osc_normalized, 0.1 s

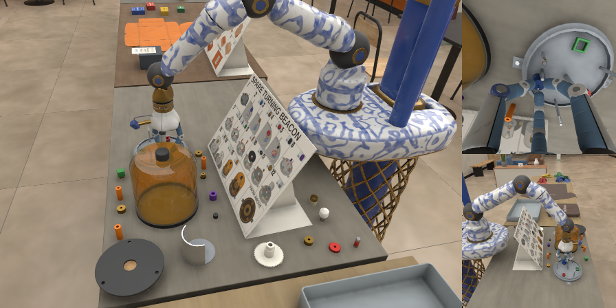R 604 -25 53, 0 1 -100, -28 -96 -1, 17, tips 0 -16 146, 15 8 146, -14 8 146. Base. Camera 635 894 722, -20 -77 -60, -97 23 4

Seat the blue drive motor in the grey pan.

[0.000, 0.000, -0.006, 0.000, 0.000, 0.000, 0.87, 0.000, 0.008, 0.000, -0.012, -0.004, 0.000, 0.008, -0.004, 0.000, 0.000, 0.000, 0.000]
